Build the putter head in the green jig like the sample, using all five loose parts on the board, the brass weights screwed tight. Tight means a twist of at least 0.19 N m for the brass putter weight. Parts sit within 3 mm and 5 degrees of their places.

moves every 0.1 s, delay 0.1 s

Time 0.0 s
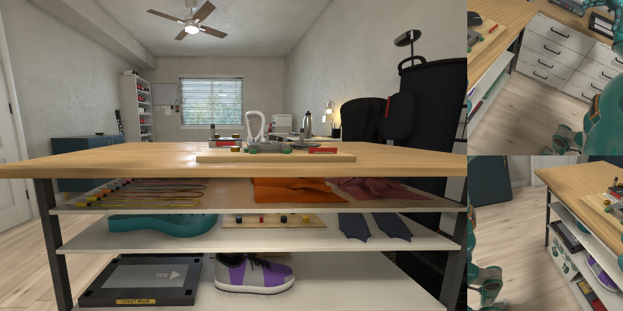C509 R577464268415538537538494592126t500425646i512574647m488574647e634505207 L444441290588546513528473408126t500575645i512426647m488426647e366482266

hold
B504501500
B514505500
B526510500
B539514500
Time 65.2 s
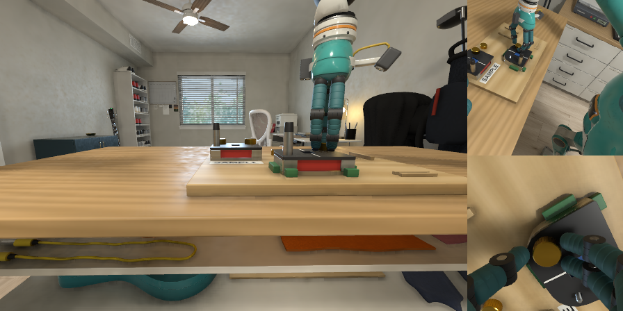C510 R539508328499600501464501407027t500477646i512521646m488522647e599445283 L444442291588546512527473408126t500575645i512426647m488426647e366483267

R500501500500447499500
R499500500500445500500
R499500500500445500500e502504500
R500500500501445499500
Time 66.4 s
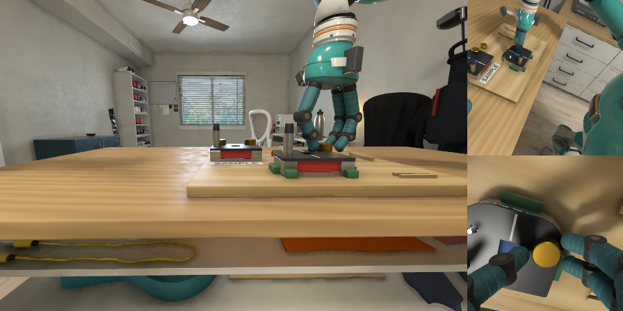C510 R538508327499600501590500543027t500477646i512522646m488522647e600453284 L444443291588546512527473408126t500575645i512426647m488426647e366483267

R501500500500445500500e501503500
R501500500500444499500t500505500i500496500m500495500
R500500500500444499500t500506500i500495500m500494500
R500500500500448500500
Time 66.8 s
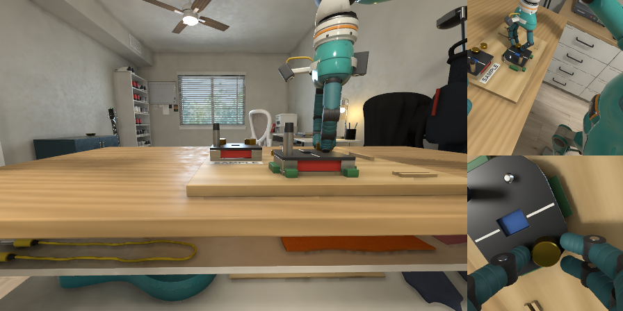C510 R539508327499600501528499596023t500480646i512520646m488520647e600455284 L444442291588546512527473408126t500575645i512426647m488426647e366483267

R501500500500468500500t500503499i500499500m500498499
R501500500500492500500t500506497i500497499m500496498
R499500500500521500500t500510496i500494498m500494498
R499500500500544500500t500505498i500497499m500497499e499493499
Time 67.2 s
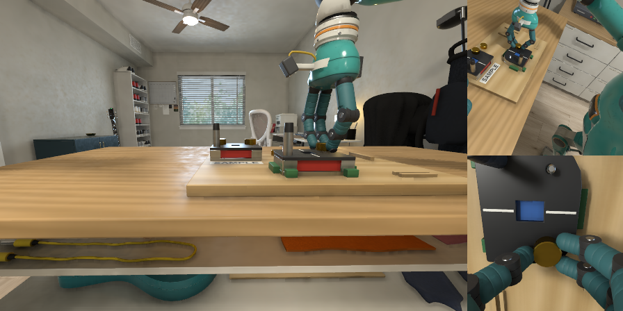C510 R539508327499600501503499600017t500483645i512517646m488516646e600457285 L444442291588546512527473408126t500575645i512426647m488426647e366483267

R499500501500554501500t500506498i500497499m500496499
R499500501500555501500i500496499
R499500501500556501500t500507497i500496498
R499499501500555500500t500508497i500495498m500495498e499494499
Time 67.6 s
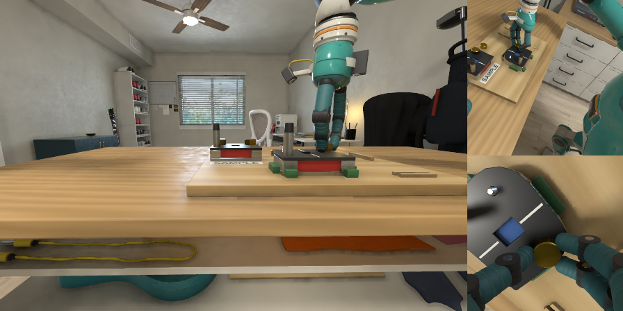C510 R538508327499600501568500573017t500483645i512517646m488516646e600455284 L444442291588546512527473408126t500575645i512426647m488426647e366483267

R500499501500555500500t500509497m500494498
R500499501500556501500i500494498e498491499
R500499501500556501500t500510496m500494498
R501499501500555500500t500511496i500492498m500493498
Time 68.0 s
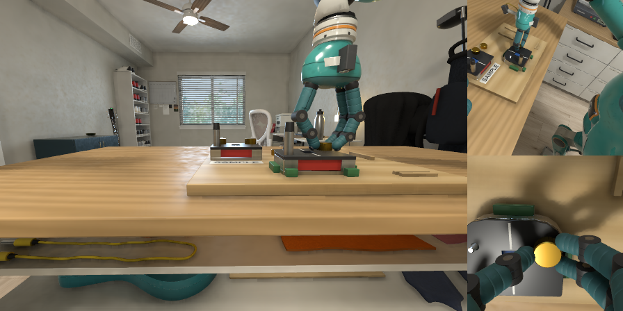C510 R538508327499600501600501498016t500483645i512517646m488516646e600452284 L444442291588546512527473408126t500575645i512426647m488426647e366483267

R501500501500555500500t500510496
R501500501500556501500
R501499501500556501500e499492498
R501499500500556500500t500509497i500494498m500494498
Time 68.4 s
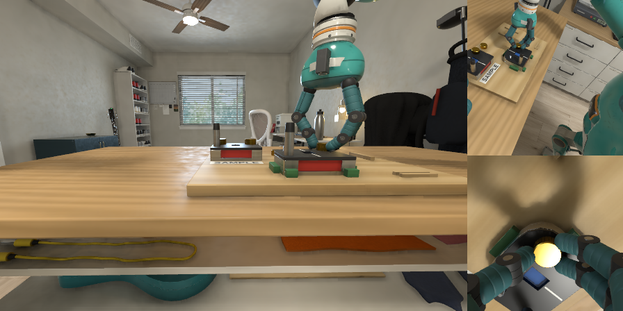C510 R538508328499600502566502425016t500483645i512516646m488515646e599450284 L444442291588546512527473408126t500575645i512426647m488426647e366483267

R501500500500556500500i500495498m500495498
R501500500500555501500t500508497
R502499499500555501500e500492497
R502499499500552501500t500506498i500496499m500497499
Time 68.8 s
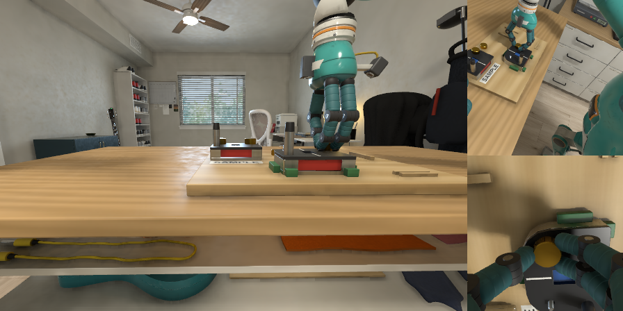C510 R539508328499600502489502401016t500483645i512516646m488516646e599447283 L444442291588546512527473408126t500575645i512426647m488426647e366483267

R501500499500533500500t500502500i500499500m500499500
R500500499499508500500t500499500i500501500m500501500
R500500500499479500500t500498500i500502500m500502500
R500500500500456500500t500497500i500504500m500503500
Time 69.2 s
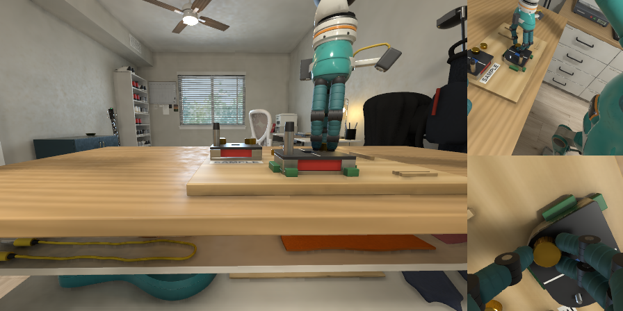C510 R539508328499600501464501407019t500481646i512518646m488517646e599445283 L444442291588546512527473408126t500575645i512426647m488426647e366483267

R499500500501446499500t500497500i500504500m500503500e501504501
R499500500500445499500i500502500
R499500500500445499500t500498500m500502500
R500501500500445500500
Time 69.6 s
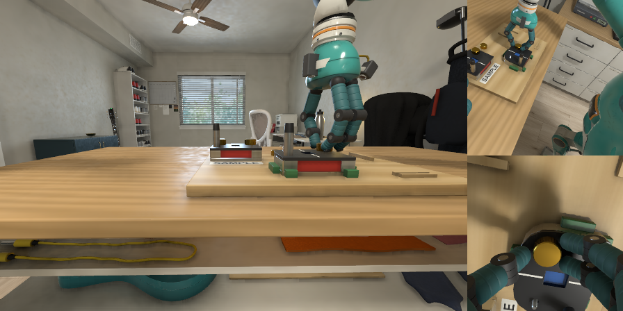C510 R538508328500600501534501406025t500478646i512521646m488520646e599447283 L444442291588546512527473408126t500575645i512426647m488426647e366483267

R499500499500444500500i500501500m500502500
R500500499500444499500e501502500
R499500499501445499500
R499499499500445500500
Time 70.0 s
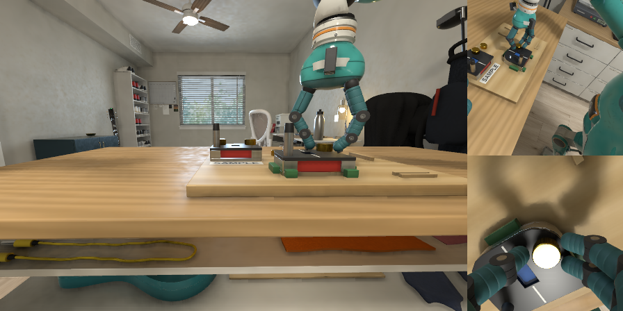C510 R538508328500600501592501462027t500477646i512522646m488522647e599450284 L444442291588546512527473408126t500575645i512426647m488426647e366483267

R500500499500444500500
R501500500500445499500
R501500500500445499500
R500501500500444500500e501503500
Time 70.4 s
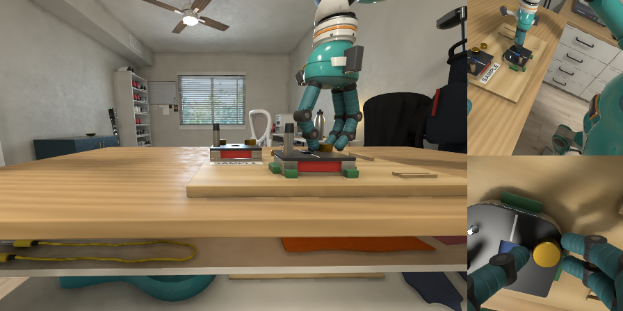C510 R538508327499600501590500543028t500477646i512522646m488522647e600453284 L444442291588546512527473408126t500575645i512426647m488426647e366483267

R500500499500444500500
R501499499500445499500t500505499i500496500m500496500
R501500500500445499500t500506499m500495500
R500501500500448500500t500505500i500495500m500495500
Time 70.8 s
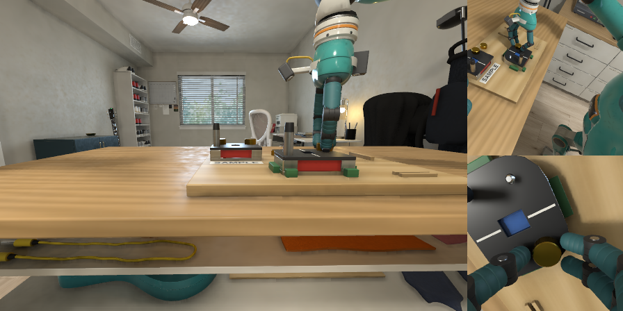C510 R539508327499600501528499596024t500480645i512520646m488520647e600455284 L444442291588546512527473408126t500575645i512426647m488426647e366483267

R500501500500468500500t500501500i500499500m500499500
R500500500500492500500t500506498i500496499m500496499
R500500500500521500500t500512495i500493497m500492497e500496499
R500500501500544500500t500507497i500496498m500496498
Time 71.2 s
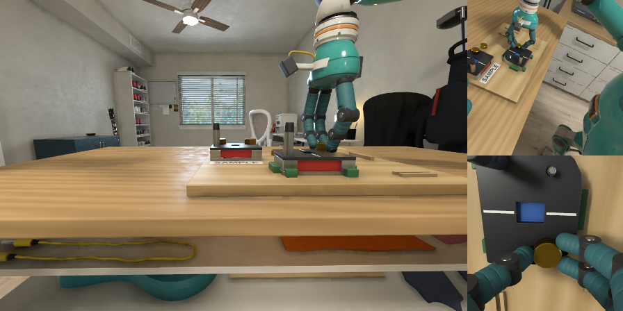C510 R539508327499600501496499600018t500483645i512517646m488518647e600457285 L444442291588546512527473408126t500575645i512426647m488426647e366483267

R499499501500554500500m500495498
R499499501500556501500t500508497i500496499m500495498e499493499
R500499501500555501500t500510496i500494498m500493498
R500499501500555501500t500513495i500492498m500491497
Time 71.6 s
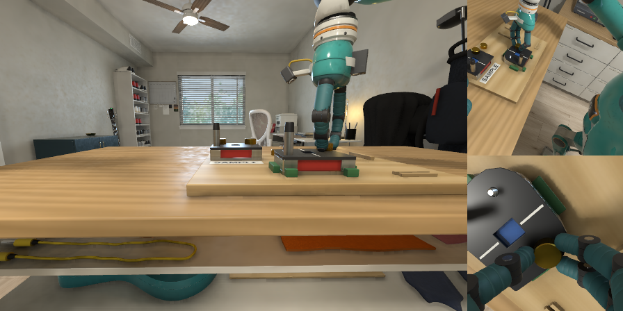C510 R538508327499600501568500573017t500483645i512516646m488517646e600454284 L444442291588546512527473408126t500575645i512426647m488426647e366483267

R500499501500556500500t500513494i500492497
R500499501500556500500t500514494i500491497m500490496e498491499
R500499501500556500500m500490497
R500499501500556501500t500513495
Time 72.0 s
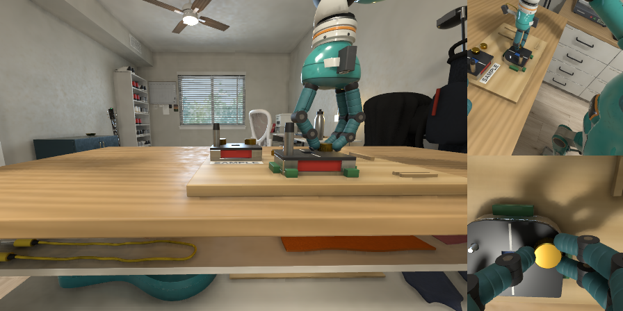C510 R538508328499600501600501498015t500484645i512516646m488516646e600452284 L444442291588546512527473408126t500575645i512426647m488426647e366483267

R501499501500555501500
R501499500500555501500
R501499500500555500500e499492498
R501499500500555500500t500512495i500493498m500492497
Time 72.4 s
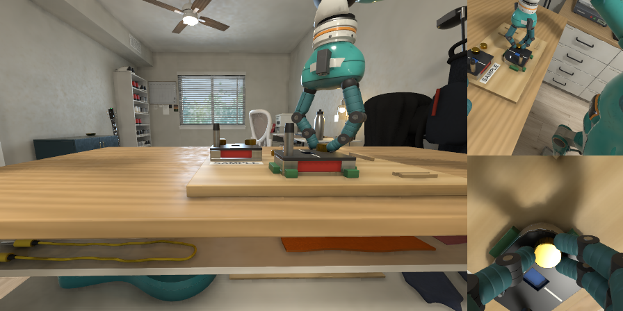C510 R538509328499600501558502419015t500483645i512516646m488516646e599449283 L444442291588546512527473408126t500575645i512426647m488426647e366483267

R501499500500556500500
R501499500500556501500t500512496
R501499500500555501500e499492498
R501499499500552501500t500508497i500495498m500494498
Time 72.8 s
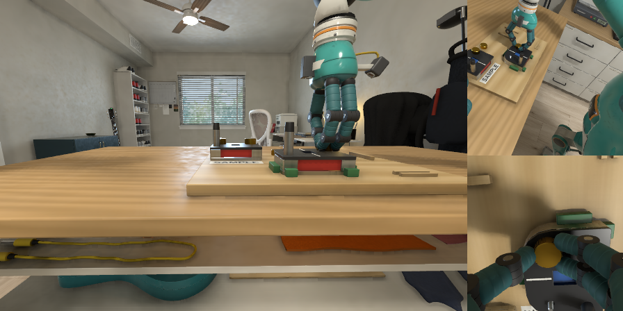C510 R539508328499600501488501401016t500484645i512516646m488516646e599447283 L444442291588546512527473408126t500575645i512426647m488426647e366483267

R500499499500533500500t500503499i500498500m500498500
R500500500500512500500t500499500i500501500m500501500
Rt500498500i500502500m500502500
Rt500497500i500503500m500503500
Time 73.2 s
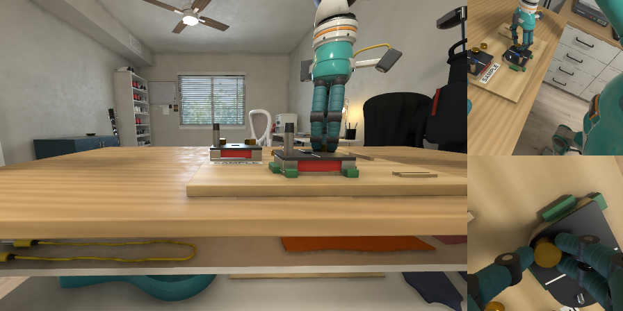C510 R539508328500600502451501413019t500482645i512517646m488518647e599445283 L444442291588546512527473408126t500575645i512426647m488426647e366483267

Ri500503500
hold
R500500499500496500500t500498500i500502500m500502500
R499500499500477500500
R499500500500456499500t500498500
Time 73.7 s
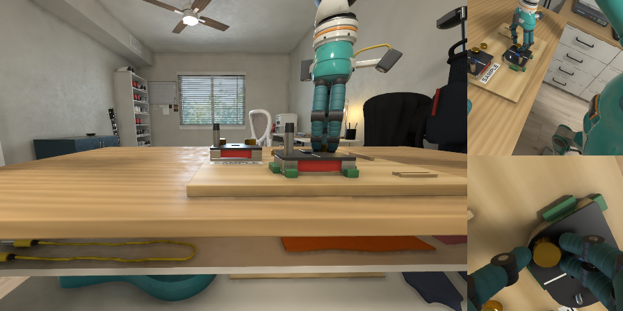C510 R539508328499600502464501407026t500478645i512521646m488521647e599446283 L444442291588546512527473408126t500575645i512426647m488426647e366483267

R499500500500446499500i500501500e499504502
R499500500500445499500
R500500500500445499500
R500500500500444499500
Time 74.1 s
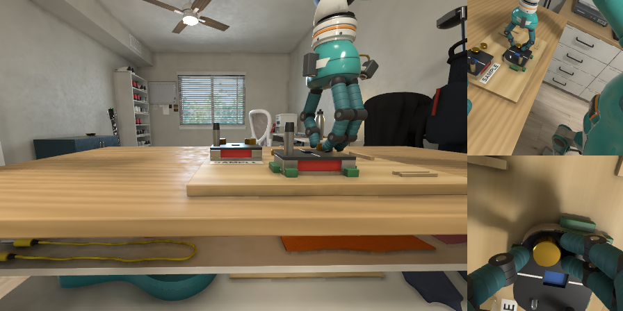C510 R538508328500600502534502406027t500477646i512521646m488522647e599447283 L444442291588546512527473408126t500575645i512426647m488426647e366483267

R499500500500444499500e500503501
R499500499500445499500
R499500499500445499500
R500500499500444499500
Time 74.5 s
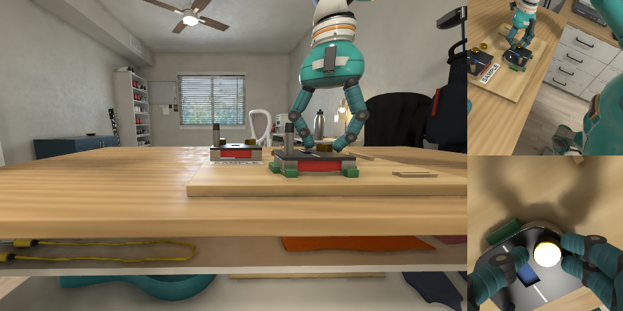C510 R538508328500600502592501462027t500477646i512522646m488522647e599450284 L444442291588546512527473408126t500575645i512426647m488426647e366483267

R500500499500444499500
R501500499500445499500
R500500500500445499500e501503500
R501500500500445499500
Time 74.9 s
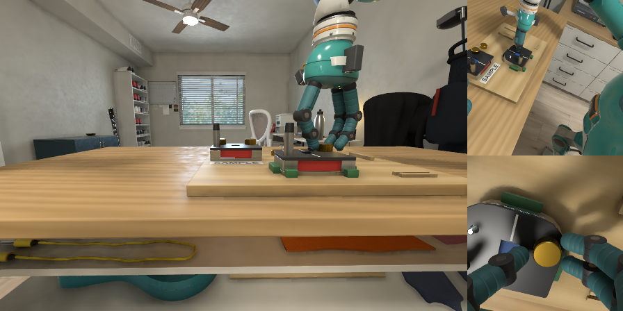C510 R538508327500600502590499543027t500477646i512522646m488522647e600453284 L444442291588546512527473408126t500575645i512426647m488426647e366483267

R501500499500444499500
R501500499500444499500t500504500i500496500m500496500
R500500500499445499500t500505500m500495500e501503500
R500500500499449499500t500505500i500496500m500495500
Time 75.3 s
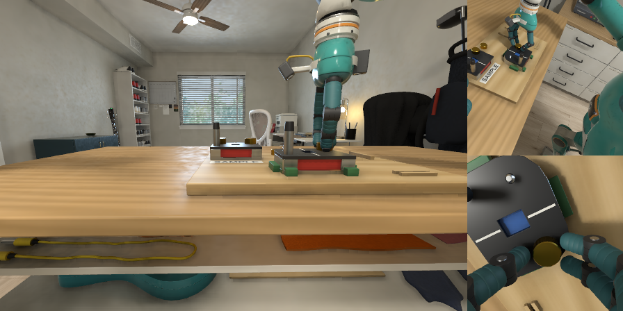C510 R539508327500600502528498596024t500479646i512520646m488520647e601455284 L444442291588546512527473408126t500575645i512426647m488426647e366483267

R500500500500467500500t500502500i500499500m500498500
R500501500500491500500t500507497i500495498m500495498
R500500500500521500500t500511495i500492497m500491496
R499500500500544501500t500506498i500496499m500495498
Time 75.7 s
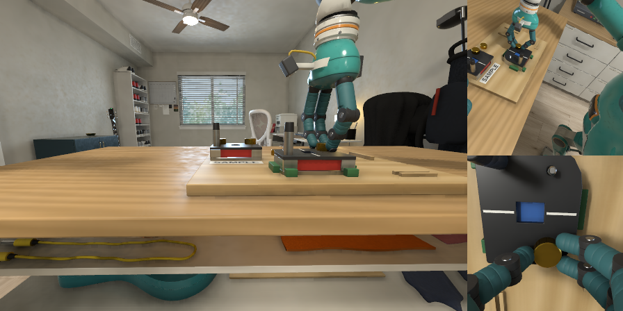C510 R539508327500600502503498600016t500483645i512516646m488517646e601456285 L444442291588546512527473408126t500575645i512426647m488426647e366483267

R499499501500554501500t500507498i500496499m500494498e499493499
R500499501500556501500t500509497i500494499m500492498
R499500501500556501500t500511496i500493498m500491497
R500500500500556501500t500512495i500493497m500491497
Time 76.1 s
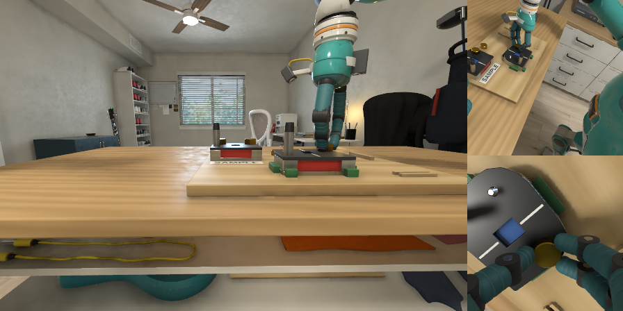C510 R538508327499600502568499573016t500483645i512516646m488516646e600454284 L444442291588546512527473408126t500575645i512426647m488426647e366483267

R500499501500556500500t500513495i500492497m500490497e499494499
R500499501500555500500t500511496
R500499501500556501500i500493498m500491497
R500499501500556501500m500492497e500493498
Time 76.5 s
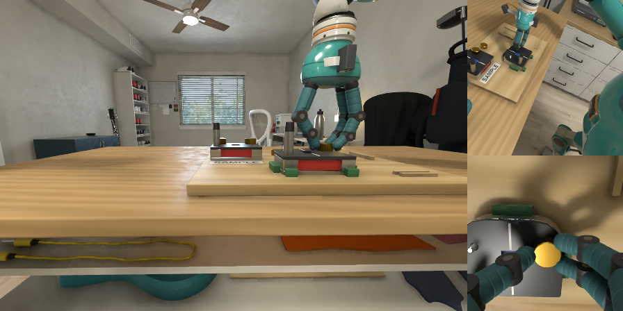C510 R538508327500600502600500499016t500483645i512516646m488516646e600452284 L444442291588546512527473408126t500575645i512426647m488426647e366483267

R500500501500555501500t500510496i500494498
R500500500500555501500
R501499500500556501500t500509497m500493498e498492499
R501499500500556500500
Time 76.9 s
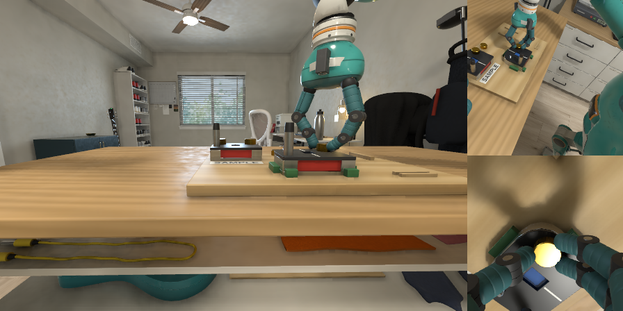C510 R538508328500600501566501425016t500483645i512516646m488516646e599450284 L444442291588546512527473408126t500575645i512426647m488426647e366483267

R501499500500555500500i500495498
R500500500500555501500t500509497
R501500500500556501500t500508497m500494498e500492497
R501499499500552501500t500506498i500496499m500495499
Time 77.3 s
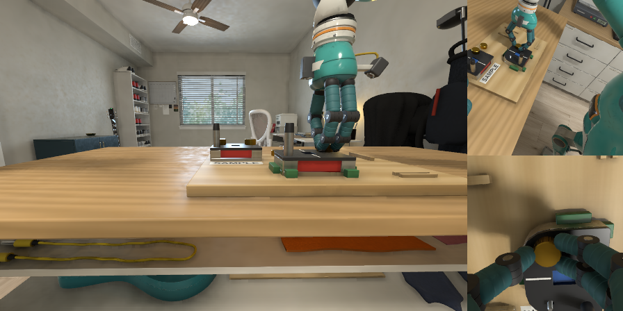C510 R539508328500600501488501401016t500483645i512516646m488516646e599447283 L444442291588546512527473408126t500575645i512426647m488426647e366483267

R500499499500532500500t500502500i500499500m500498500
R500500500500508500500t500499500i500501500m500501500
R499500500500481500500t500498500i500502500m500502500
R498500500500459499500t500497500i500504500m500503500
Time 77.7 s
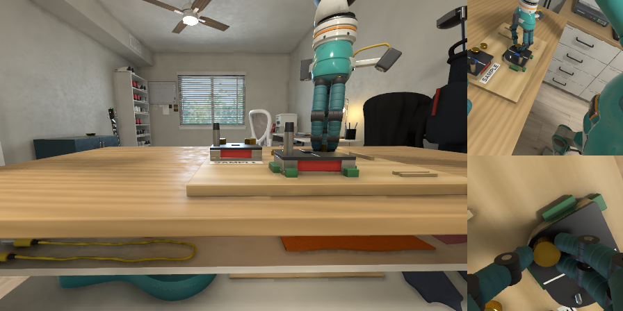C510 R539508328499600501456501410019t500481646i512517646m488517647e599445283 L444442291588546512527473408126t500575645i512426647m488426647e366483267

R498500500500449499500t500497500i500504500m500504500
R499500500500448499500e502504500
R500500499500448499500
R500500499500448499500t500506500i500497501m500495500
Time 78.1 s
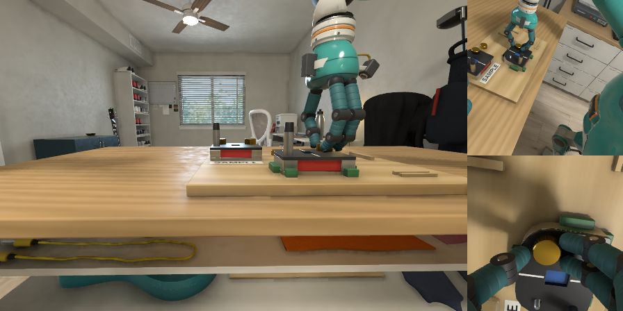C510 R538508328500600501529501404026t500478646i512521646m488521647e599447283 L444442291588546512527473408126t500575645i512426647m488426647e366483267

R500501499500448500500
R500501499500451500500t500506499i500496500m500494499
R500500499500470499500t500501500i500494500m500494500
R500500499500489499500t500501499i500499500m500497500
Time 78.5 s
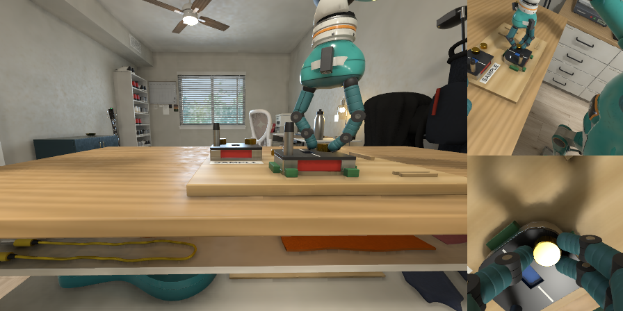C510 R538508327500600502585501448018t500482646i512518647m488516647e600451284 L444442291588546512527473408126t500575645i512426647m488426647e366483267

R500500500500498500500t500509497i500494498m500496499
Rt500516493i500489495m500492496
Rt500521491i500485494m500488494
hold
R500500500500501500500t500522490i500483493m500486494
R500499500500508500500t500525487i500480491m500483492e499495499
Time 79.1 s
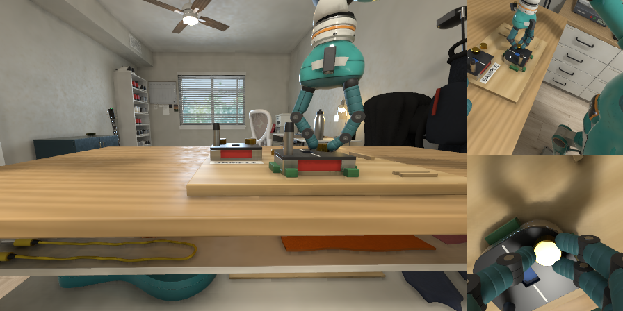C510 R538508327500600502587501451014t500484645i512517647m488513646e599451284 L444442291588546512527473408126t500575645i512426647m488426647e366483267

R501499501500515500500t500526487i500479491m500482492
R501499501500518500500
R500499500500519500500
R500499500500518501500
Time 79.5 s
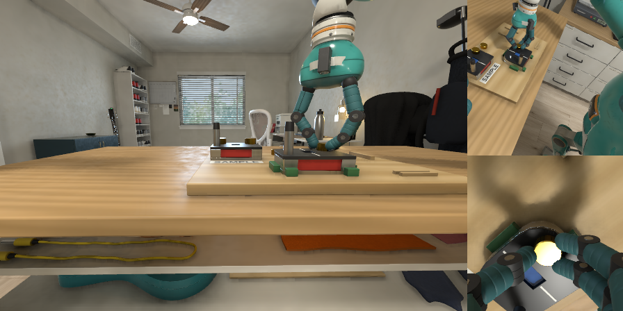C510 R538508327500600501577501436014t500484645i512517646m488513646e599449284 L444442291588546512527473408126t500575645i512426647m488426647e366483267

R501499500500518501500
R501499500500519500500
R500499500500519500500
R500499500500518500500
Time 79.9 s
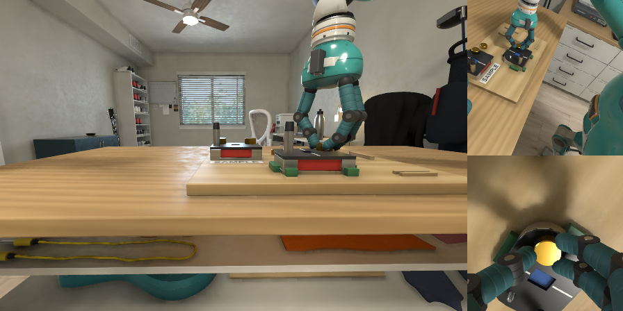C510 R538508328500600501557501418013t500484645i512517646m488513646e599449284 L444442291588546512527473408126t500575645i512426647m488426647e366483267

R501499500500517500500
R500499500500514500500
R500499500501509500500
R501499500501507500500
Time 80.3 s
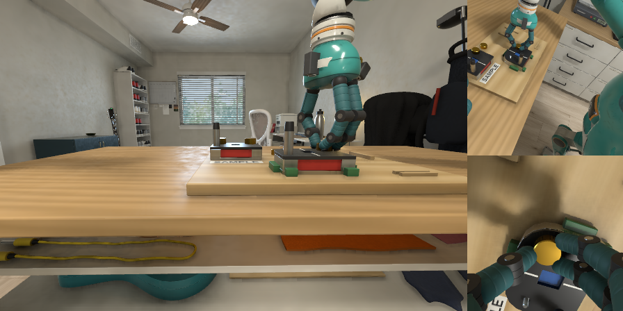C510 R538508328500600501535501406014t500484645i512517646m488513646e599448284 L444442291588546512527473408126t500575645i512426647m488426647e366483267

R501500500500507500500
R501500500500507500500
R501499500500506500500
R501499500500506500500
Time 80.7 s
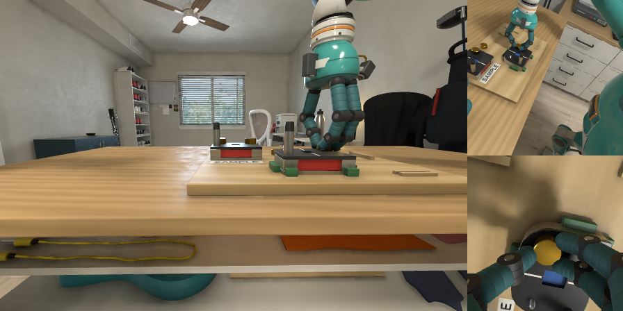C510 R538508328500600502526502404014t500484645i512517647m488513646e599448284 L444442291588546512527473408126t500575645i512426647m488426647e366483267

R501500500500506500500e501496498
R501500500500507501500
R500500500500507500500
R500500500500506500500
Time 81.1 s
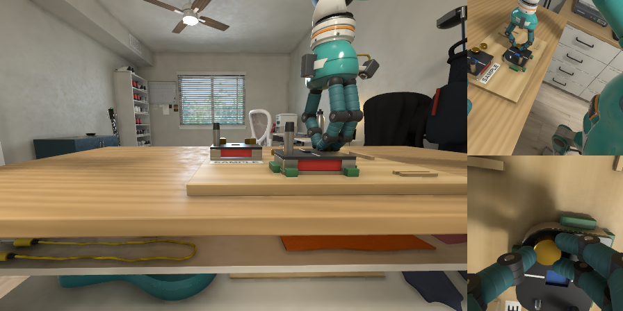C510 R538508328500600502516502401013t500485645i512517646m488513646e599447283 L444442291588546512527473408126t500575645i512426647m488426647e366483267

R501500500500507500500
R501500500500511500500
R501499500500515500500
R501499500500513500500
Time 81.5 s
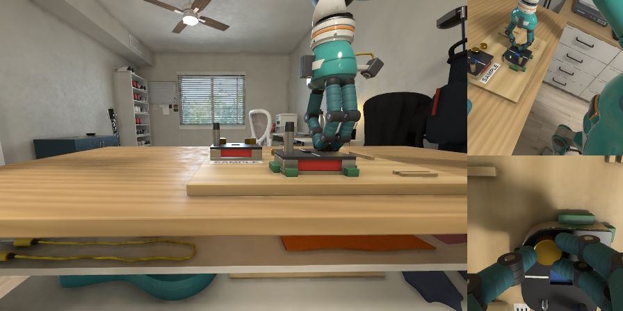C510 R538508328500600502505502400013t500485645i512517646m488513646e598447283 L444442291588546512527473408126t500575645i512426647m488426647e366483267

R501500500500509500500
R500500500500507500500
R500500500500507500500
R500500500500500500500
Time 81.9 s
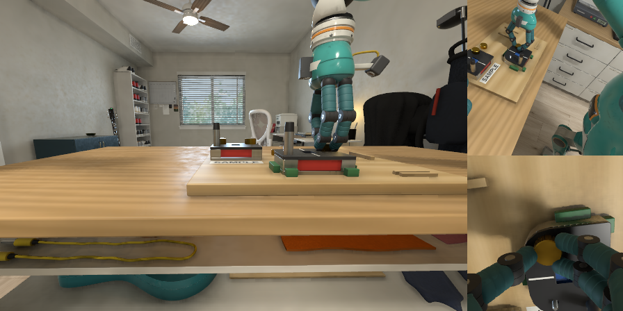C510 R538508328500600501491501400013t500485645i512516646m488513646e598447283 L444442291588546512527473408126t500575645i512426647m488426647e366483267

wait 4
Rt500524488m500484493
Rt500512495i500490496m500492497
R500499500500500500500t500499500i500500501m500500501
Rt500498500i500502500m500501500
